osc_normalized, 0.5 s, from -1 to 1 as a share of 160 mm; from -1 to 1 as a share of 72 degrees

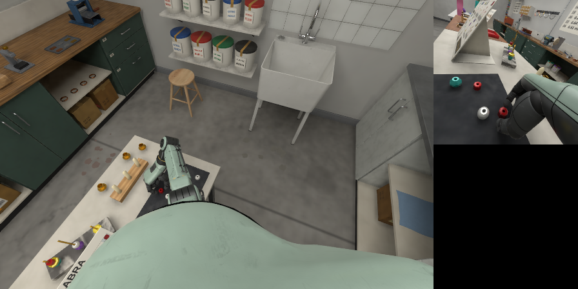R 529 130 23, -26 -3 -97, -13 99 0, 20, tips 19 29 148, 20 83 150, 8 53 89, -13 49 79. Base. Camera 98 -23 953, 53 -18 -83, -32 -95 0

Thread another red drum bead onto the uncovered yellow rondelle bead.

[0.001, -0.002, -0.017, 0.000, 0.000, 0.000, 0.77, -0.001, 0.031, 0.000, 0.001, -0.020, 0.000, 0.000, 0.000, 0.000, 0.000, 0.000, 0.000, 0.000, 0.000, 0.000]
